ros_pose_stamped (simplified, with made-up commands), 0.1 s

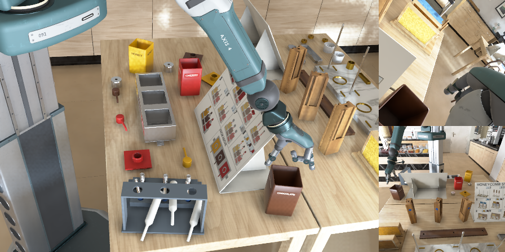R 694 287 1000, 6 -9 -99, 85 53 0, 72, tips 15 -12 123, 16 106 124, 6 44 75. Base. Camera 865 -493 1723, -42 65 -64, 81 59 7
pose: {position: {x: 0.6944, y: 0.2867, z: 0.9999}, orientation: {x: 0.485, y: 0.873, z: -0.028, w: 0.048}}
gripper: {position: 0.0719}
thumb: {thumb_x: 0.0151, thumb_y: -0.0123, thumb_z: 0.1230}
index: {index_x: 0.0156, index_y: 0.1055, index_z: 0.1238}
middle: {middle_x: 0.0062, middle_y: 0.0437, middle_z: 0.0746}
base: {forward: 0.0000, left: 0.0000, turn_left: 0.000}

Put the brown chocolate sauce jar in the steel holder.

pose: {position: {x: 0.6847, y: 0.3221, z: 0.9737}, orientation: {x: 0.478, y: 0.878, z: -0.018, w: 0.038}}
gripper: {position: 0.0715}
thumb: {thumb_x: 0.0150, thumb_y: -0.0120, thumb_z: 0.1231}
index: {index_x: 0.0158, index_y: 0.1056, index_z: 0.1242}
middle: {middle_x: 0.0057, middle_y: 0.0430, middle_z: 0.0753}
